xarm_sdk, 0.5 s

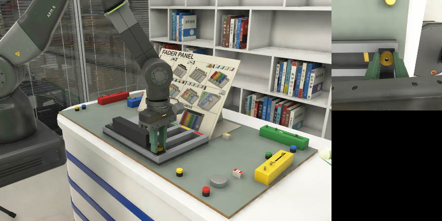R 393 -268 60, 0 0 -100, -100 -8 0, 24. Base. Camera -119 -880 465, 62 70 -34, 75 -67 -1
arm.set_servo_cartesian([392.6, -268.3, 60.0, 179.8, 0.0, -85.5])
arm.set_gripper_position(187)
base.move(0.0, 0.0, 0.0)

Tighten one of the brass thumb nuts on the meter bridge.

arm.set_servo_cartesian([393.0, -268.3, 60.1, 180.3, 0.0, -154.0])
arm.set_gripper_position(2)
base.move(0.0, -0.1, 0.0)
